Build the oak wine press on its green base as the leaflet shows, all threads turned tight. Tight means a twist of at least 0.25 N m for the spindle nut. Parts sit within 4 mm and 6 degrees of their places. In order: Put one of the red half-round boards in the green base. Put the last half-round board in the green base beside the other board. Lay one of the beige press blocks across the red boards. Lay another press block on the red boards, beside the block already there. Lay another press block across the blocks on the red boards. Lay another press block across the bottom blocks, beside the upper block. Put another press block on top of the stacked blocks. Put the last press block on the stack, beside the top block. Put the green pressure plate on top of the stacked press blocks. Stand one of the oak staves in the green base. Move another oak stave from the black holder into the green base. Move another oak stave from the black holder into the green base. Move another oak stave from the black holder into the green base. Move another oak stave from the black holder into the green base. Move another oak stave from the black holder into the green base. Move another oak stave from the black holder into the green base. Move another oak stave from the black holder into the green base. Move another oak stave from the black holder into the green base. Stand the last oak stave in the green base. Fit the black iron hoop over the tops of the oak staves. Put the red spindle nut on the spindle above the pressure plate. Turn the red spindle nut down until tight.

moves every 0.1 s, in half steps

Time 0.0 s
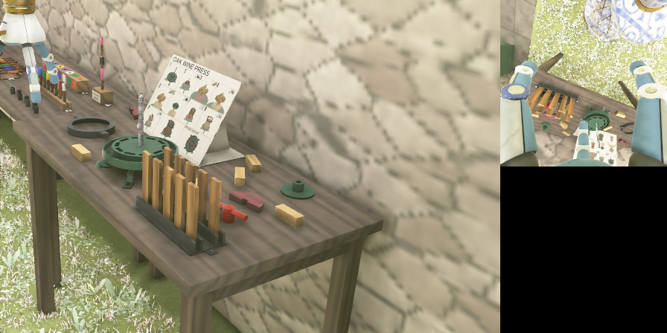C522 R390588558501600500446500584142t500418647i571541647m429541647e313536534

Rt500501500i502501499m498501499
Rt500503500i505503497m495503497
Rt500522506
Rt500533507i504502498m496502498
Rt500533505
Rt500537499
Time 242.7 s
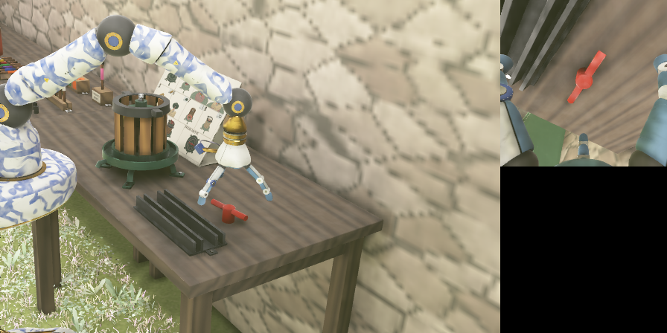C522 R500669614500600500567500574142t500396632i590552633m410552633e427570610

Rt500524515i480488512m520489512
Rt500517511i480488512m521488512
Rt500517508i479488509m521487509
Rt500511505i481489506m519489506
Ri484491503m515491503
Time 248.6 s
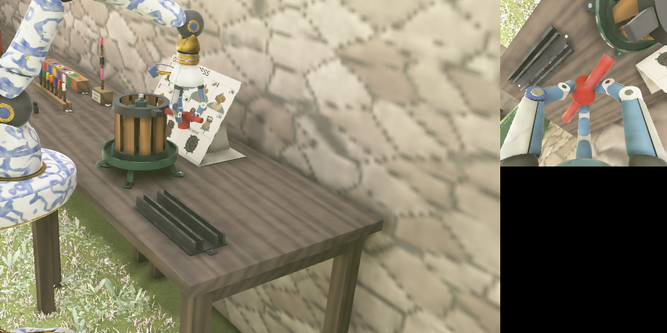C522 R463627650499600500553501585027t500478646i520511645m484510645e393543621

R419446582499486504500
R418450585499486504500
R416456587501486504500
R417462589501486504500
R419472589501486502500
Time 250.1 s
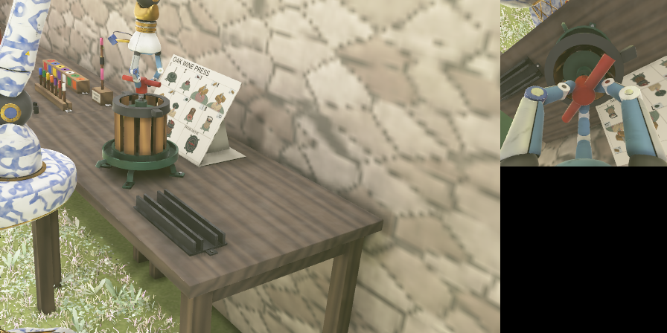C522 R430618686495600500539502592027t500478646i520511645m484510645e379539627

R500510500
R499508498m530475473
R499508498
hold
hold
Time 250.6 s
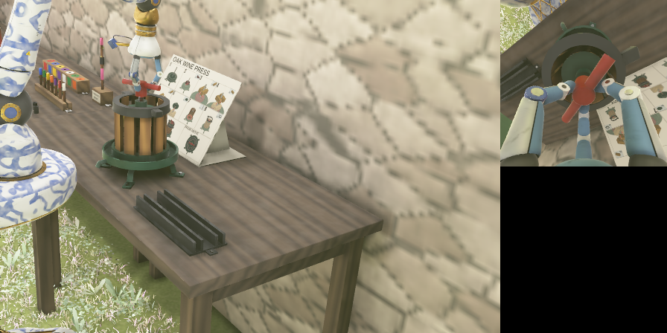C522 R430620687495600499539502592027t500478646i520511645m484510645e380539628

hold
R499498498500536500500
R499498498500572500500i468474473m530475474
R499498496500594500500
R499498496500608500500
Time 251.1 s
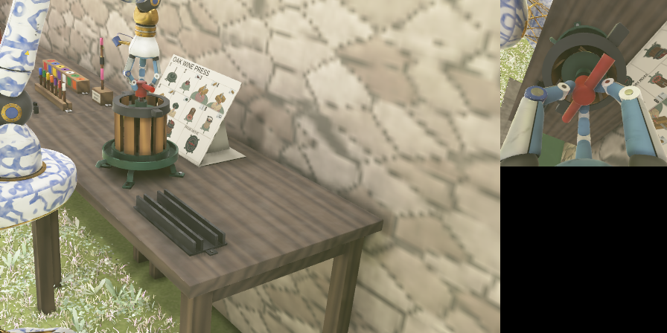C522 R430620686495600502582503557027t500478646i520511645m484510645e379539628

R498498494500616500500
R496500495500616500500
R497500497499614498500
R497498497499602498500
R497498497500560500500t500535478m529475474
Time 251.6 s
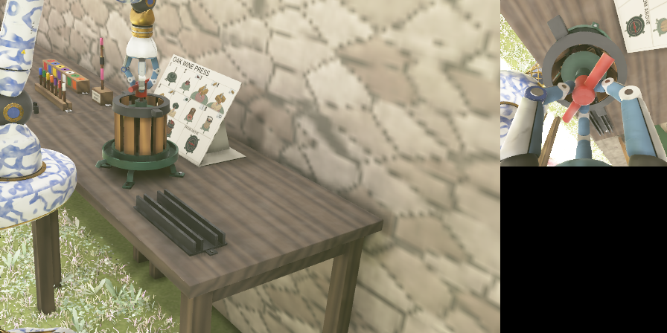C522 R429620686499600505592503462027t500478646i520510645m484510645e375538626

R499498498500522500500
R499498498
Ri468474473m528474475
Rt500518491i483485489m514486490
Rt500478501i515509502m487508501
Rt500469503i521512504m479512505
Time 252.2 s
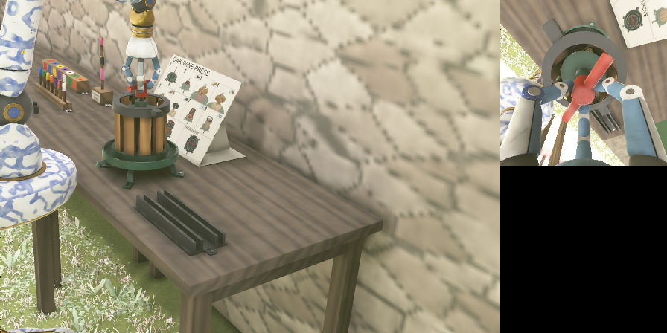C522 R429620685499600505591503458039t500469647i525513646m480512646e375538626

Rt500469503i521512504m479512505
R498502501t500469498i521513501m479512503
R500502500t500480499i521513499m478512500
Ri519512498m478512498
Rt500494501i513509499m480511497
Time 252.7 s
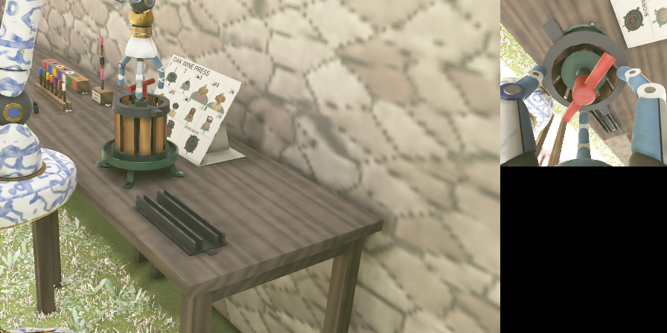C522 R429620685499600505591503458117t500430648i558533648m446532650e375538626

Rt500493500i510506499m485508497
Rt500493499i508505499m490506498
Rt500492499i507504499m492504499
Rt500494499
Rt500498499
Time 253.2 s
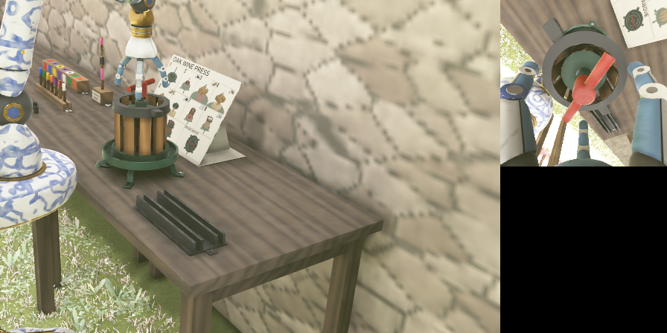C522 R429620685499600505591503458142t500419647i569540647m430540647e375538626

R502500499
R513498502497500499500m501500500
R529496506496500499500
R545496515496500499500e544514520
R558496524496500499500
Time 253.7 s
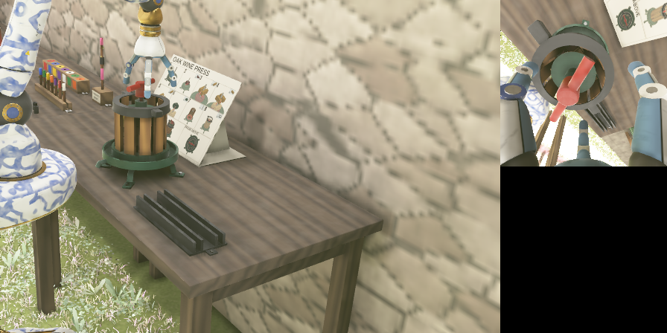C522 R437620688500600502591501458142t500420646i569540647m431540647e380539629

R572498523
R583500516497500499500
R589500482
R584502446
R548500413t500502501
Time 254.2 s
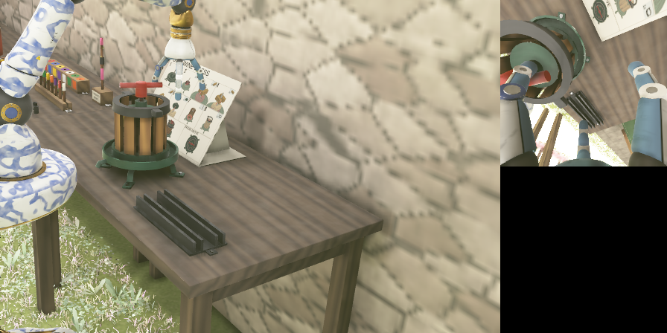C522 R458620682500600500591500458142t500419646i569540647m431540647e395546634

R504500400
R454500414t500502501
R419500442
R402500489
R406500536
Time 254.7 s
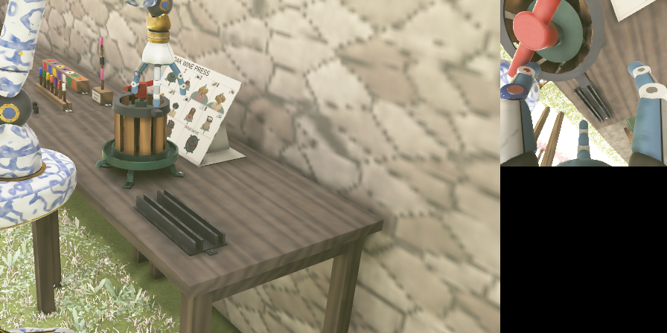C522 R442620669501600501591499458142t500422647i569540647m431540647e378538623

R439500578
R481500598t500498499
R531502593t500497499
R570502570
R594502525
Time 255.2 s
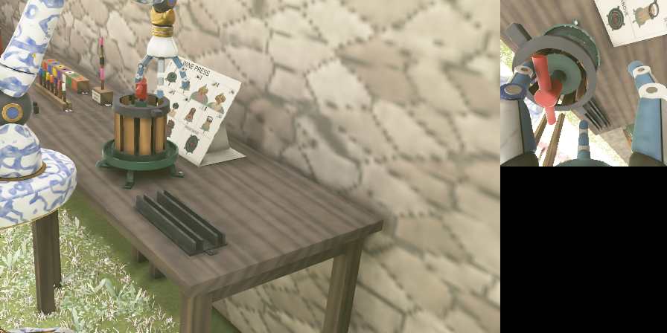C522 R446620690500600500591500458142t500419646i569540647m431540647e387542633

R598502478
R573500433502500499500e531508478
R536502407
R484500402t500502501
R441500418
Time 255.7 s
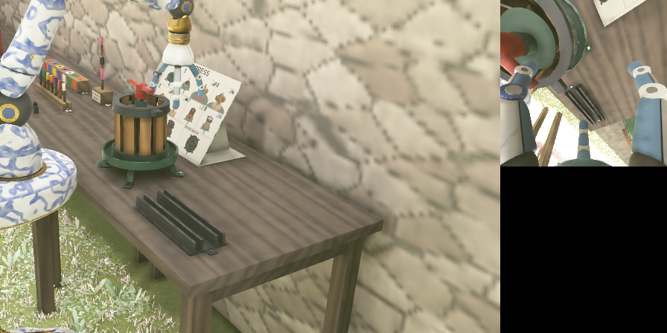C522 R455621670500600501591500458142t500420647i569540647m431540647e391543627

R410500461t500502501
R401500506
R418500553
R450500587t500498499
R502500598
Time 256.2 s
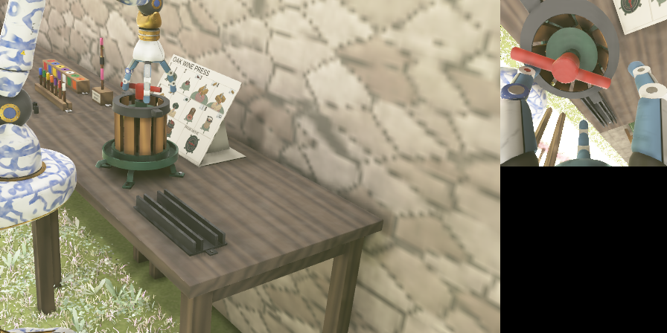C522 R436621680500600500591500458142t500422647i569540647m431540647e377538625

R547502590t500497499
R582502554t500498499
R597502509
R590502459
R565502421
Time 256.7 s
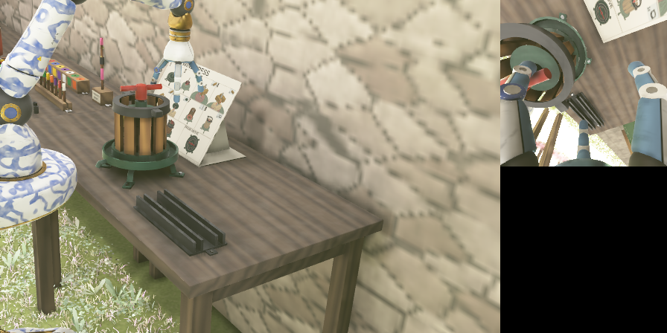C522 R457622684499600500591501458142t500417646i569540647m431540647e396546633

R515500403t500502501
R468500405t500503501
R425500436
R402500474
R405500526
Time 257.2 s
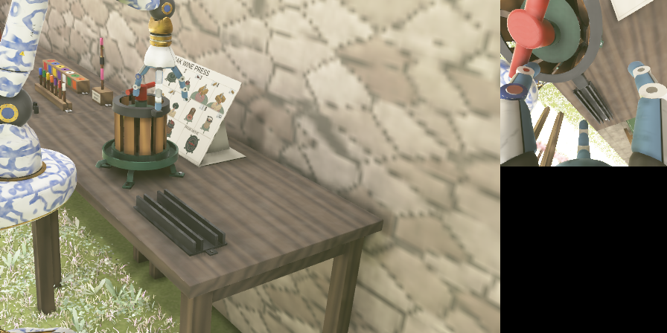C522 R443622668501600501591500458142t500422647i569540647m431540647e380538623

R427500567
R471500593t500498499
R516500598t500497499
R562502577e584532541
R591502543
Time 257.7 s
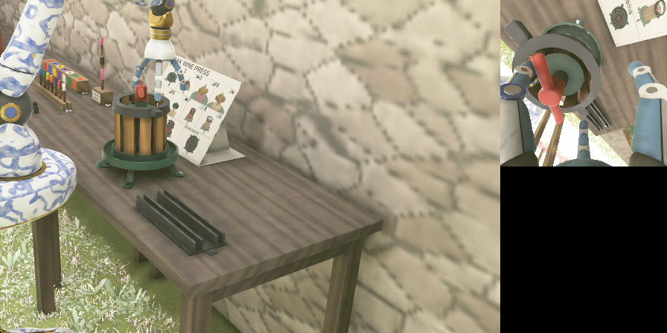C522 R445622690500600499591500458142t500419646i569540647m431540647e388542631

R591502503
R570502476
R543500470
R522500476t500502501
hold
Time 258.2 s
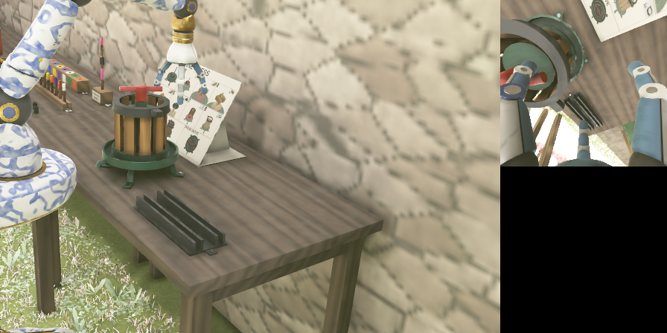C522 R458623685500600500591500458142t500419646i569540647m431540647e398547632

R501500496
hold
Rt500502501
R501500497
R507500481
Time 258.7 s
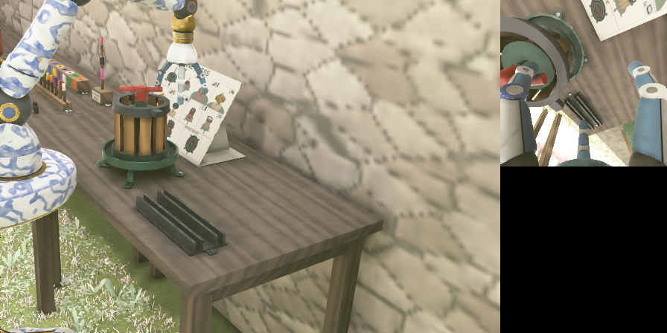C522 R459623684500600500591500458142t500420647i569540647m431540647e398547632

R508500460
R493500433
R472500417t500501500
R440500431
R416500461
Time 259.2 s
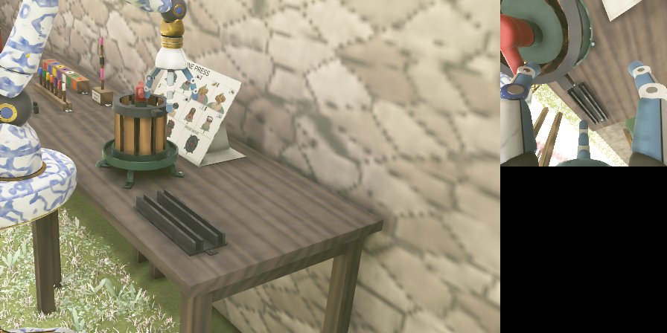C522 R451623667500600501591500458142t500422647i569540647m431540647e387540624

R409500504t500499499
R416500539t500498499
R445500557
R473500559t500497499
R492500547t500497499
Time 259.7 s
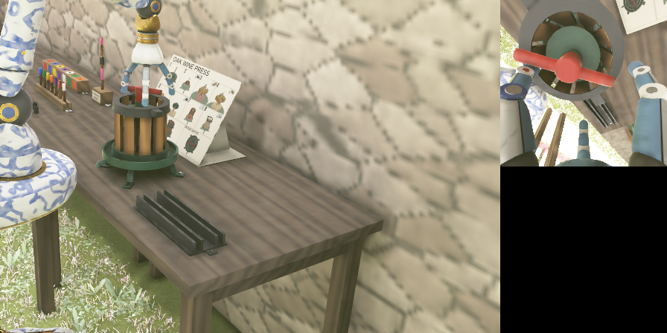C522 R435623678500600500591500458142t500421647i569540647m431540647e377538624

R502500539
R513498540t500498499
R522500543
R518500530
R508500512
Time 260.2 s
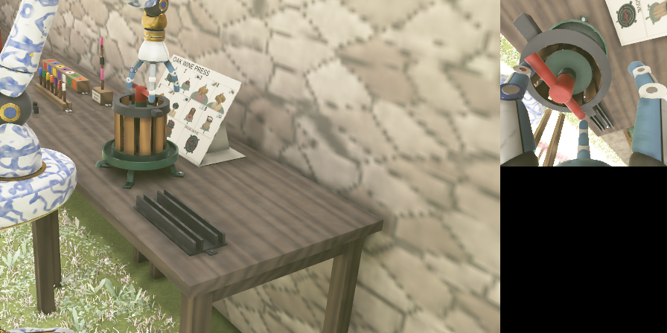C522 R438623687500600500591500460142t500418645i569540647m431540647e385541629

Rt500501501
hold
R503500501t500502501
R494500495
R486498488t500503501
R488486487
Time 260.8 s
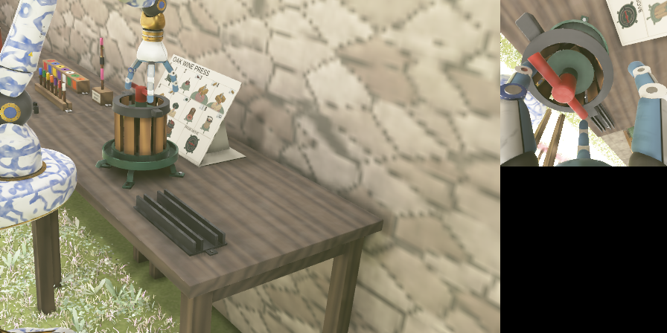C522 R436623686500600500591500459142t500420646i569540647m431540647e383540628

R491472492
R488450489
R475434481
R458432467
R445442459
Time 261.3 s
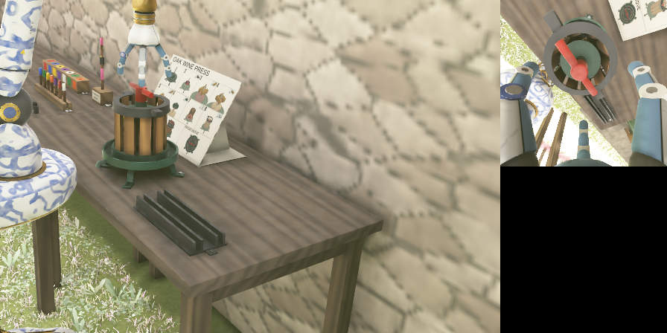C522 R430609681500600501591500458142t500420647i569540647m431540647e373537624

R437460453
R437476453
R451488463
R469496476
R486500490
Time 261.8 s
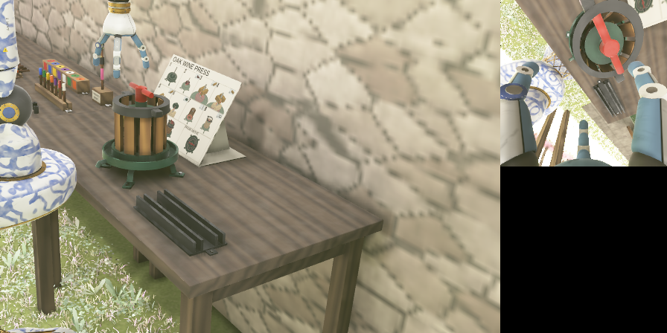C522 R416603671500600501591500458142t500420647i569540647m431540647e356535616

hold
hold
hold
hold
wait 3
R499500498
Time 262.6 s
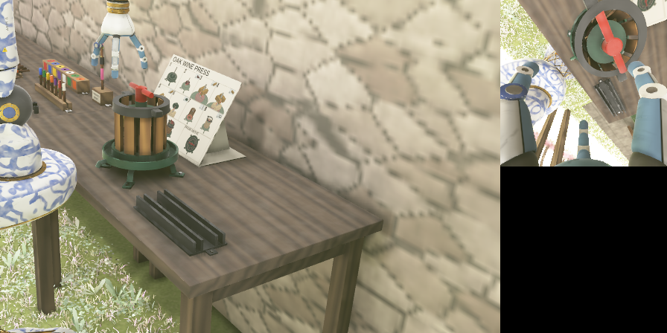C522 R416603670500600500591500458142t500420647i569540647m431540647e355535616

hold
R500500500
hold
hold
hold
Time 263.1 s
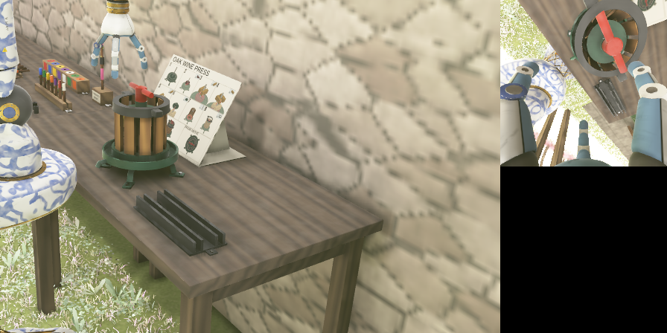C522 R416603670500600500591500458142t500420647i569540647m431540647e355535616

hold
hold
hold
hold
hold
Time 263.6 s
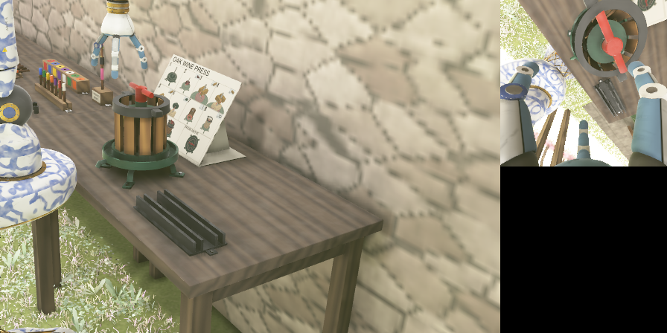C522 R416603670500600500591500458142t500420647i569540647m431540647e355535616

done
